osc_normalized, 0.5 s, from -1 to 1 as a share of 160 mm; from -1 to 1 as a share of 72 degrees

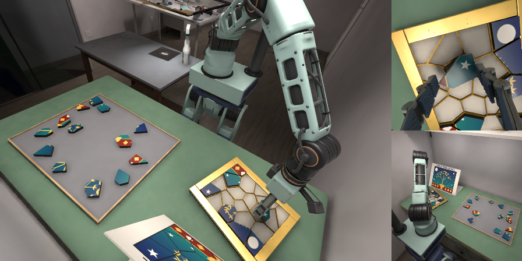R 393 427 69, 0 0 -100, 96 -28 0, 67. Base. Camera 754 327 628, -62 -33 -71, -56 82 11

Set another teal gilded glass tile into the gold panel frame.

[-0.022, 0.213, -0.045, -0.001, 0.001, 0.053, 0.10, 0.000, 0.000, 0.000]
